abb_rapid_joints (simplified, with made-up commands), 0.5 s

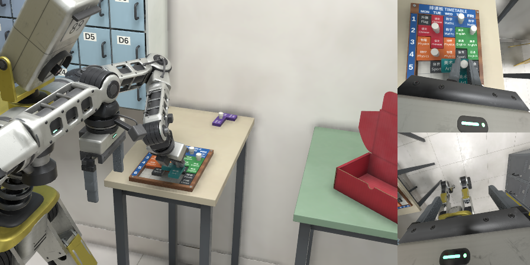R joints 130 48 -94 121 -53 98 -105, 303 -158 1110, 0 0 -100, 0 -100 0, 110. L joints 78 71 -108 141 46 -111 -29, 281 368 861, 13 63 -76, 98 -20 0, 16. Torso joints 378. Base. Camera 747 -1018 1709, -25 86 -45, 96 29 2
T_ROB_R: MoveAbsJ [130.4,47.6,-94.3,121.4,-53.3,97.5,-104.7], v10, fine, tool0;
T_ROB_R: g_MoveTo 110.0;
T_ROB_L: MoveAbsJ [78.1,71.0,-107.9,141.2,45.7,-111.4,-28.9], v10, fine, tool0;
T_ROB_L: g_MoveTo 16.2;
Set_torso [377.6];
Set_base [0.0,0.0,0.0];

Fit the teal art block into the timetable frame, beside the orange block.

T_ROB_L: MoveAbsJ [77.1,70.6,-108.4,140.4,44.5,-110.5,-28.5], v20, fine, tool0;
T_ROB_L: g_MoveTo 0.2;
